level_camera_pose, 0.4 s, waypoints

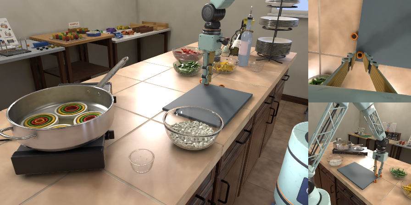R 288 445 1242, 0 100 0, -57 1 -82, 31. Base. Camera 493, 0 43 90, 100 0 0
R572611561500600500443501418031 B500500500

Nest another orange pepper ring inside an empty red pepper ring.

R572609560500600500443501418023
